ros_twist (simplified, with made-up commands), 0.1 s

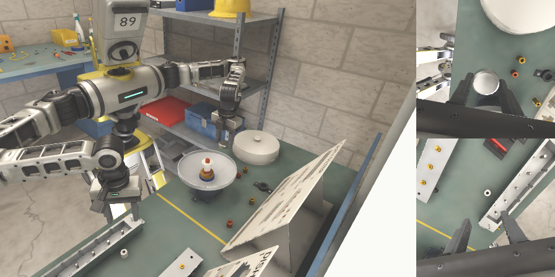R 388 -256 133, 0 0 -100, -65 -76 0, 54. L 357 222 123, 0 0 -100, 100 2 0, 45. Base. Camera 824 -459 668, -53 65 -54, 76 65 4

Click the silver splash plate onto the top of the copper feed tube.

right_twist: {linear: {x: 0.000, y: 0.000, z: 0.000}, angular: {x: 0.00, y: 0.00, z: 0.00}}
right_gripper: {position: 0.054}
left_twist: {linear: {x: 0.052, y: -0.163, z: 0.137}, angular: {x: 0.00, y: 0.00, z: 0.00}}
left_gripper: {position: 0.035}
cmd_vel: {linear: {x: 0.000, y: 0.000}, angular: {z: 0.00}}
